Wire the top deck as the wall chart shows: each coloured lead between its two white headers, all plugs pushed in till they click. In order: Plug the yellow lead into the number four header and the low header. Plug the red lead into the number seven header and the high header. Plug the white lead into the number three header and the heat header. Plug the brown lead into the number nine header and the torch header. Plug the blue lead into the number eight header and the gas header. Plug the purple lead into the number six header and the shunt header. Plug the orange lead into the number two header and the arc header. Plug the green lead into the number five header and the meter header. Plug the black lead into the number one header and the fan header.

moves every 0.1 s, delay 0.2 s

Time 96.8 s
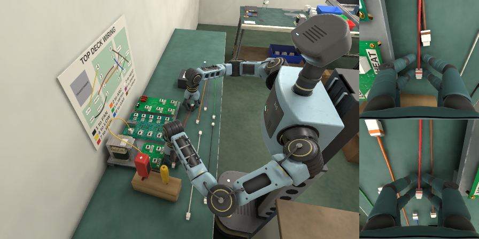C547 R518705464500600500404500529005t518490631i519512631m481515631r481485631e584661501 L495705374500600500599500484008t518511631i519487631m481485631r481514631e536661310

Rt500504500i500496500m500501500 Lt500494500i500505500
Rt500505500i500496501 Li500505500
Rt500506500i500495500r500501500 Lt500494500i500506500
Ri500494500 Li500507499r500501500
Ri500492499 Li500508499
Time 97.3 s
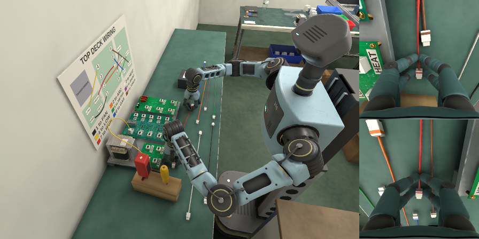C547 R518705464500600500404500529000t518495632i519509632m481516631r481484631e584661501 L495705374500600500599500484000t518505632i519491632m481485632r481515631e536661311

Rt500504498i500493498 Lt500495498i500506498m500503499r500499500
Rt500516491i500478488m500483493r500519492 Lt500484491i500523488m500520491r500481492
Rt500527482i500464473m500467481r500534479 Lt501473482i500537473m500536478r500466480
Rt500534474i500455459m500458469r500542467 Lt501467474i500545459m500543466r500457468
Rt500532476i500456461r500540469 Lt500468476i500544461m500542467
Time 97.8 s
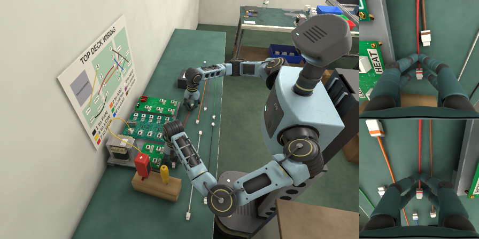C547 R517705465500600500404500529000t518497632i519507632m481514630r481488630e584661501 L494705374500600501599500484000t518503632i519493632m481488631r481513630e536661310

Lr500459469
Rm500460470
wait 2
Lt500495494i500514490
Lt500514500i500492499
hold
Li500490501
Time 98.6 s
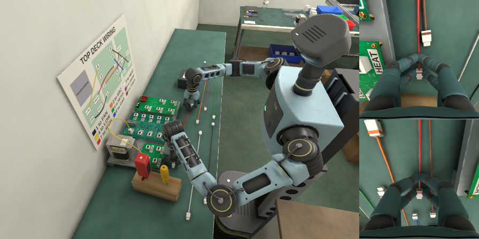C547 R517705465499600500404499529000t518497631i519507632m481513630r481489630e584661502 L494705374500600500599500484000t518506630i519493631m481489631r481513630e536661310

Lt500506501
Lt501507500i500494500
hold
hold
Lt500497500i500500501
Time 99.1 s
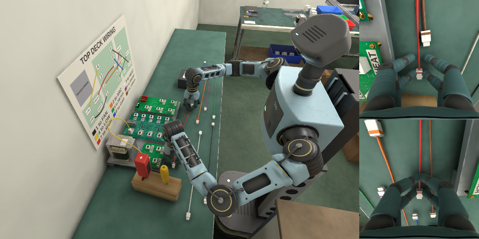C547 R517705464500600500404499529000t518497631i519507632m481513630r481489630e584661502 L495705374500600500599500484020t519519631i519483631m481489631r481513630e536661310

Lt499494500
Lt498491501i500502501
Lt499496500i500503500
Lt500501500
Rt500519487i500469478 Lt501506499i500503499
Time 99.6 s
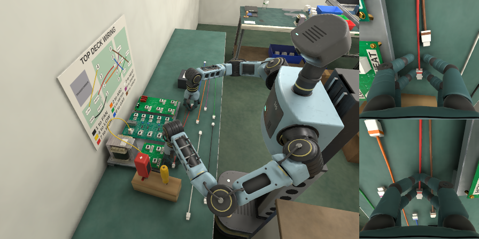C547 R517705464500600500404500529000t518497631i519507632m481513630r481489630e584661502 L495705374500600500599500484014t518513631i519483632m481489631r481513630e536661310

Rt500490499i500506499
Rt500486500i500508499
hold
Ri500508501
Rt500495500i500505500 Lt500498501i500497501
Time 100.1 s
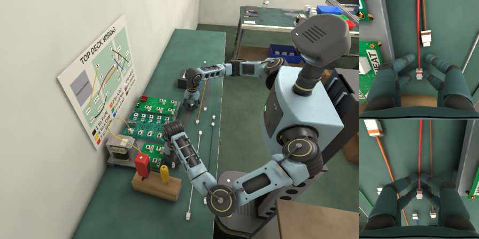C547 R518705465500600500404500529009t518486631i519512631m481513630r481489630e584661501 L495705374500600500599500484018t519519630i519485631m481489631r481513630e536661310

Rt500494500i500504500 Li500495501
Li500493501
Rt500501500 Lt500498500i500493501
Rt500505500
Rt501508500 Li500498500
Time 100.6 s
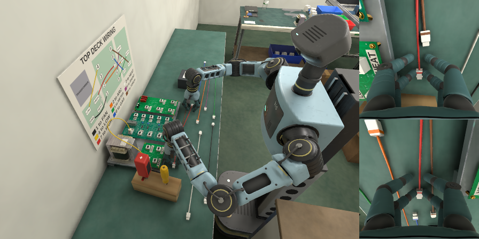C547 R518705464500600500404500529021t518480631i519517631m481513630r481489630e584661501 L495705374500600500599500484020t519517631i519481631m481489631r481513630e536661310

Rt501508500
Rt501506501
Rt500501501 Lt500501500i500504500
Lt500502500i500507500
R500499500t499489499i500499500 L500499499i500510499
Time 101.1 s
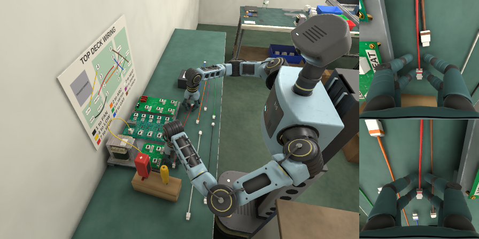C547 R518705464500600500404500529012t519489632i519517631m481513630r481489630e584661501 L495705374500600500599500484020t519516631i519480631m481489631r481513630e536661310

R500492500500499500500t498486498 L501492500500502500500t500502500i500510499
R501481499500499501500t498488497 L502482500501503501500t500501500
R501469496497502506500t500496499 L502469499505500504500t500499500i500499500
R500462494494508511500t501504501 L502462497510494508500
R499464492490515517500t501506502 L502463495517485512500
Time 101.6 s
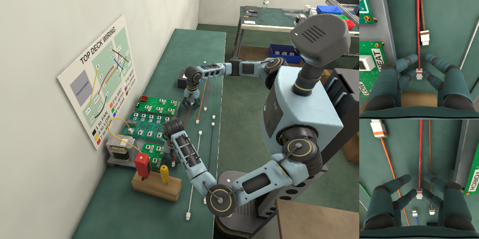C547 R517700464498600499404498529024t517476629i519516631m481513630r481489630e584660502 L495700374499600502598502482011t519518631i519491630m481489631r481513630e536659309

R498469491487520521500 L501469494521478514500
R497474490485524524500e533493516 L500474494524474515500
R495476489484525525500e533493514 L498477495525473516500
R491478487484525525500e529495511 L496479497525472516500
R488480486484525525500 L494481499525472516500
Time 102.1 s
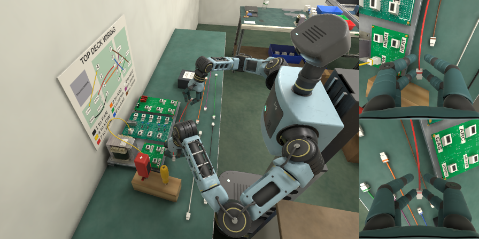C547 R515686460464592487421478558018t518482631i519516631m481513630r481489630e595657509 L494686373472592527596524518014t519517631i519487631m481489631r481513630e544660294

R486482484484525525500 L493483501525473516500
R485485483484525525500 L492485501525473517500
R486488481484525525500 L494488502525473517500
R486491479485525525500 L496491503525473517500
R488495477485525526500 L497495504525472517500
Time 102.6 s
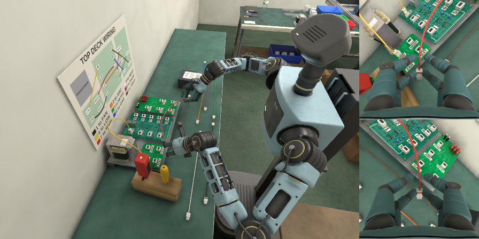C547 R508678453428568488460473588018t518482631i519516631m481513630r481489630e602660509 L490678373437567539570529565014t519517631i519487631m481489631r481513630e555664286

R488497475485526526500 L498498505525472517500e519535517
R487499470485525525500 L499500508523473516500
R482500464486523523500 L497500513521476515500
R472501459489518518500 L490501519517480512500
R459501459493513513500e463526438 L481502523513486509500
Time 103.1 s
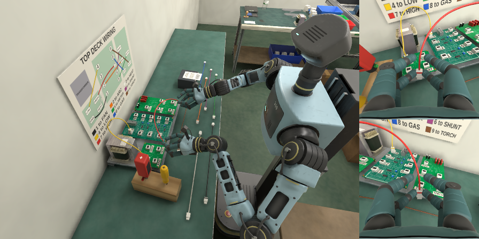C547 R501676442407537508504489599018t518482631i519516631m481513630r481489630e599682491 L487676376410536526532512594014t519517631i519487631m481489631r481513630e563679294

R445502474496508508500e458508455 L468503521507492505500
R434503492e458494472 L457504516503496503500
R432505506e462488483 L453505512
R437506511e467485487 L456506510
R452506510e474487490 L466506508
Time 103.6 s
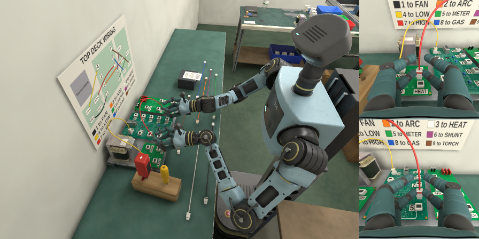C547 R476677433405526518518498598018t518482631i519516631m481513630r481489630e582686472 L472677384405526517518502598014t519517631i519487631m481489631r481513630e558685310

R467504507 L476504505
R483502503 L488502502
R493501501 L496501501
hold
hold
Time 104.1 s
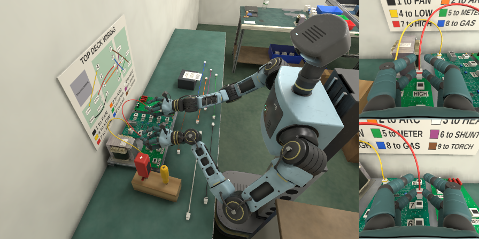C547 R461679436405526517517498598018t518482631i519516631m481513630r481489630e574683469 L462679386405525517518502598014t519517631i519487631m481489631r481513630e554684314

hold
hold
R502505500 L502505500
R504510500 L504511500
R505514500499500501500 L505515501501500499500
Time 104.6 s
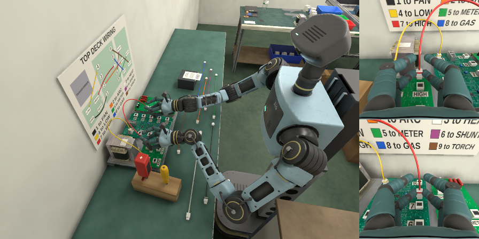C547 R461679436405526517517498598018t518482631i519516631m481513630r481489630e574683469 L462679386405526517518502598014t519517631i519487631m481489631r481513630e554684314

R504513500 L505514501
R502511500 L503510501
R500507500 L501507500
R499505500 L499505500
R499504501 L498504500
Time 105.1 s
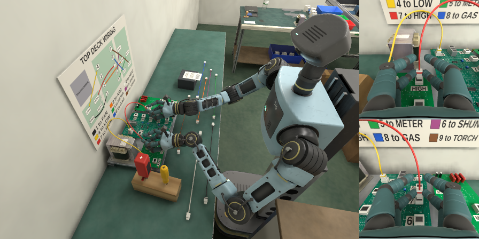C547 R462685436405525517517499599018t518482631i519516631m481513630r481489630e577685468 L463685386405526517518501598014t519517631i519487631m481489631r481513630e557686314

R499503501 L499503500
R500502501 L500502500
R502502500 L502502500e499498497
R503502500 L504502500
R504502500 L505501499
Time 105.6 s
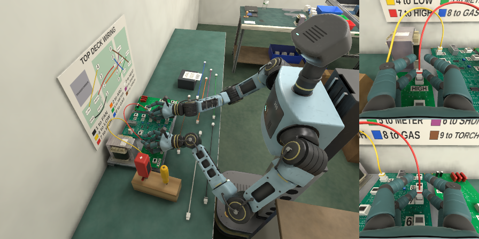C547 R462686436405525517517499599018t518482631i519516631m481513630r481489630e577685468 L462686386405526517518501598014t519517631i519487631m481489631r481513630e557686314

R505501499 L505501499
R505502499 L505501499
R505502499 L505502499
L505502499
R503503500 L504503500
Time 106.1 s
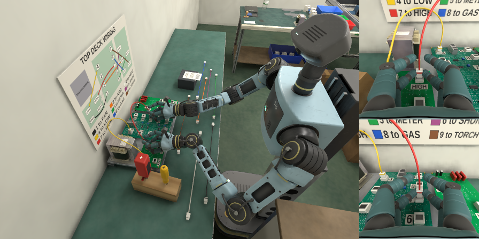C547 R463686435405525517517499599018t518482631i519516631m481513630r481489630e578685468 L464686386405526517518501598014t519517631i519487631m481489631r481513630e557686313

hold
hold
hold
hold
hold
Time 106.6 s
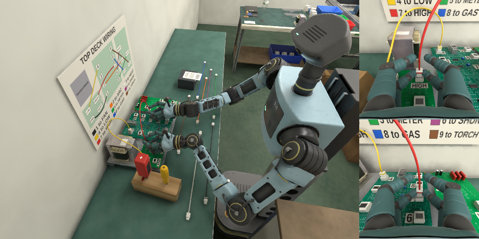C547 R463686435405525517517499599018t518482631i519516631m481513630r481489630e578686468 L464686386405525517518501598014t519517631i519487631m481489631r481513630e557686313

hold
R502504500 L502505500
R502507500 L502507500
R501509500e499499501 L501509500
R501509500 L501509500
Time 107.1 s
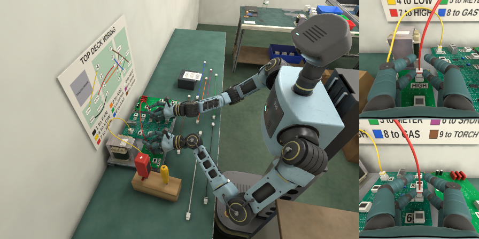C547 R463686435405524517517499599018t518482631i519516631m481513630r481489630e578686468 L464687386405525517518501598014t519517631i519487631m481489631r481513630e558686313

R500510501 L501510500
R500509500 L501509500
L500509500
R499508501 L499508500
R499504501 L500504500
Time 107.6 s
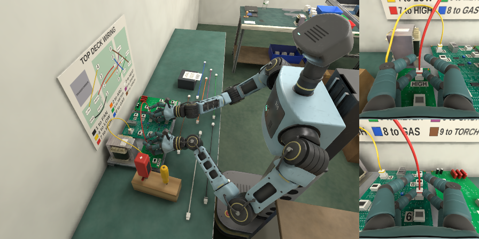C547 R463688435404524517517499599018t518482631i519516631m481513630r481489630e578685468 L464688386405525517518501598014t519517631i519487631m481489631r481513630e558686314

R500500500 L500500500
L501500500
R501500500 L501500500
hold
hold
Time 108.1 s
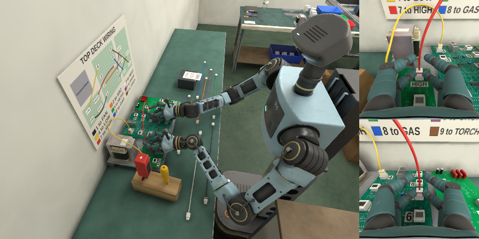C547 R463688435405525517517499599018t518482631i519516631m481513630r481489630e578685468 L464688386405526517518501598014t519517631i519487631m481489631r481513630e558687314

hold
Rt500501500m500468480r500532479 Li500497500m500534478r500467479
Rt500501500m500488495r500512495 Li500499500m500513495r500488495
Rt500499500i500501500m500501500r500499500 Lt500501500m500499500r500501500
Rt500496500i500504500m500503500r500497500 Lt500504500i500498500m500497500r500503500
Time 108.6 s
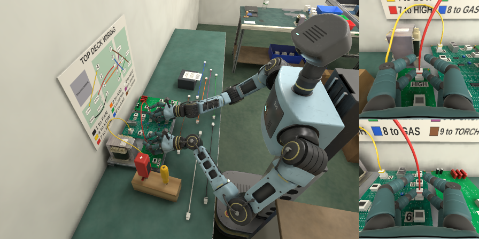C547 R463688435405525517517499599017t518483631i519516631m481513630r481488630e578685469 L464688386405526517518501598015t519517631i519486631m481488631r481513630e558686313

Rm500503500r500497500 Lt500505500i500496500m500495500r500505500
Lt500503500
Li500496500m500496500
Ri500501500m500503500r500496500 Li500496500m500496500r500502500
Rr500495500 Lm500496500r500502500
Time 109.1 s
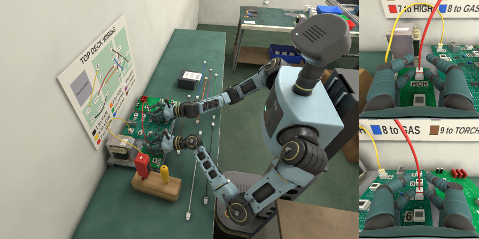C547 R463688435405526517517499599025t518479631i519520631m481517630r481485630e578685469 L464688386405526517518501598023t519521631i519482631m481483631r481518631e558687313

Ri500501500m500503500
R501498500m500503501 L502498500r500502500
R505491499 L505491499
R512482498r500499501 L511482498500501500500
R528476495501499498500e508501511 L521476496498502499500e499495488
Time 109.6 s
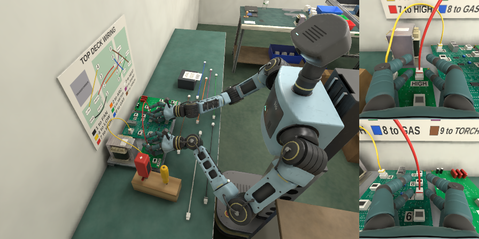C547 R463687435405526517517499599026t518479631i519521631m481520631r481480631e578685469 L464688386405526517518501598026t519521631i519479631m481479631r481521631e558686313

R544475492502497497500e514502517 L530475495496504498500e500494482
R557479489504493494500e520502522 L537479493494507497500e502491476
R561482487507490491500e520499524 L539483491491510495500
R554486486510485486500e511492525 L537488489487515492500
R544489486513480481500 L533491487483519490500
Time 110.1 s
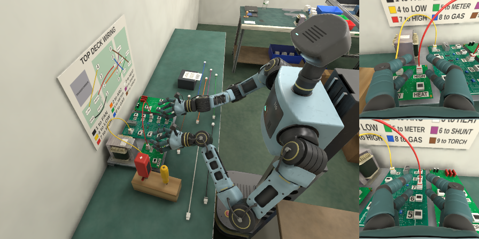C547 R482677432406531511510494599026t518479631i519521631m481521631r481479631e585686477 L477678383408531523526507596026t519521631i519479631m481479631r481521631e559683304

R533492486515476478500 L530495487480523488500
R527492487516474476500 L527497486478524487500
R523493487516474475500 L526497486478525486500
R522494487516473475500 L526498485477526485500
R522497487516473475500 L526499482477526485500
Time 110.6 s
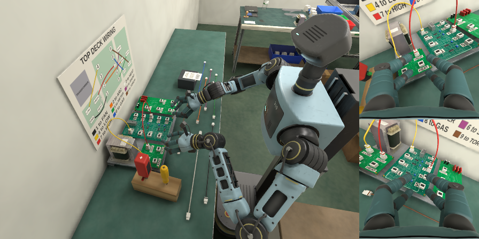C547 R498674425420559491471475592026t518479631i519521631m481521631r481479631e581678485 L491676378425555538558526577026t519521631i519479631m481479631r481521631e557670289

R522499487516474476500 L527500480477526485500
R521503488515475477500 L527502476478526486500
R521506488514476478500e476481492 L527503472478526486500
R520511489513478480500e479478496 L526505467479525486500
R520515489512480481500e481474500 L526506464479524486500
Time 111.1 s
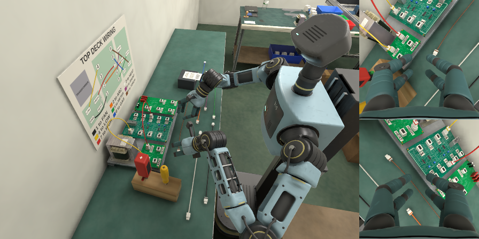C547 R508676419451586483430473566026t518479631i519521631m481521631r481479631e570670483 L503678368455581537587531538026t519521631i519479631m481479631r481521631e556657281

R519518490511482483500e483473502 L526507461480523487500
R519520491510483483500e484473501 L526508459480522487500
R519521492510484484500e485475499 L524510455480522487500
R519521492510484485500e486477497 L520512452480521488500
R519521492509486486500e488481495 L511517447482519489500
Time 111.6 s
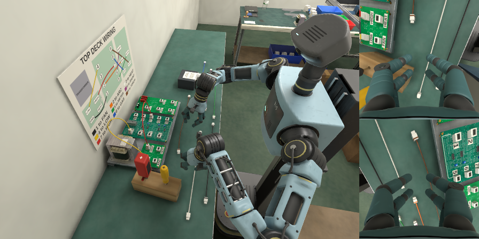C547 R517684415480597490409485539026t518479631i519521631m481521631r481479631e562658483 L515681351483596521598518497026t519521631i519479631m481479631r481521631e560648275

R519521492507488488500e490485494 L501521444485516490500
R518519493505491491500e492488494 L490524444489511493500
R516517494504493493500e495494496 L483525448492507495500
R512512496502495495500 L483521458495504497500
R508508498501497497500 L487515471497503499500
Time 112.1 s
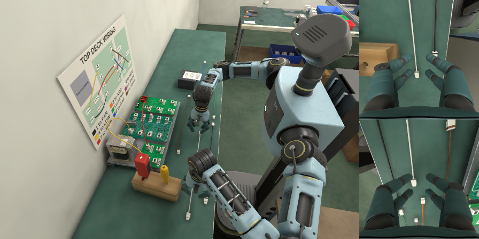C547 R525693411497600499402497521026t518479631i519521631m481521631r481479631e558652480 L515691326499600503596502472026t519521631i519479631m481479631r481521631e568641269

R505504500 L493508484
hold
L501500499499500500500
hold
hold
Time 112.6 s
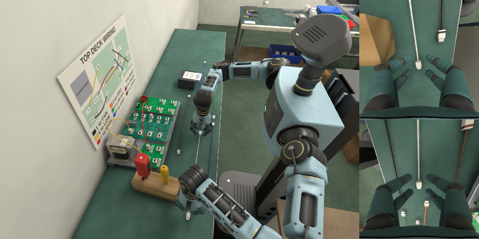C547 R527695411500600500402500518026t518479631i519521631m481521631r481479631e558652480 L511695318500600500595500470026t519521631i519479631m481479631r481521631e569640268

hold
hold
L501499501
R502500502 L501499502
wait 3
R501505500 L501505500
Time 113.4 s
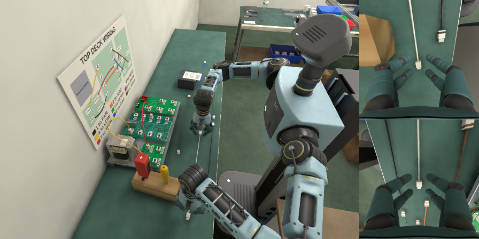C547 R527696411500600500402500518026t518479631i519521631m481521631r481479631e558652480 L511695319501600500595499470026t519521631i519479631m481479631r481521631e569641268

R500511499500499500500 L500512500500500501500
R500517499 L500518501
R500520500 L500520501
R501519500 L501519501
R501516501 L501516501
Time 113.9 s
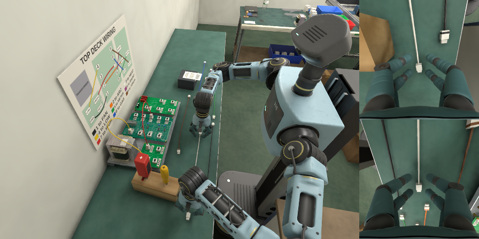C547 R527701411500600500402500517026t518479631i519521631m481521631r481479631e558654480 L511701319500600500595500470026t519521631i519479631m481479631r481521631e569642269

R501510501 L502510501
hold
hold
hold
Rt500505500i500495500m500495500r500506500 Lt500495500i500504500m500505500r500496500
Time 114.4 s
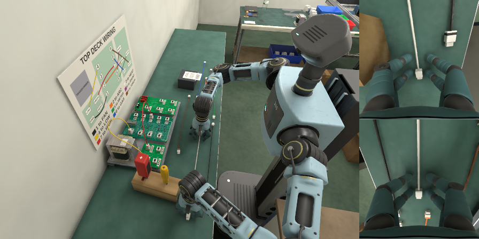C547 R527705411500600500402500517026t518479631i519521631m481521631r481479631e559656480 L511705319500600500595500470026t519521631i519479631m481479631r481521631e569643269

hold
Rt500505500m500495500 Lt500495500i500504500m500505500
Rt500505500i500495500m500495500r500506500 Lt500495500i500504500m500505500r500496500
Rt500505500i500495500m500495500r500506500 Lt500495500i500504500m500505500r500496500
Rt500505500i500495500m500495500r500506500 Lt500495500i500504500m500505500r500496500
Rt500505500i500495500m500499500r500501500 Lt500495500i500504500m500506500r500496500
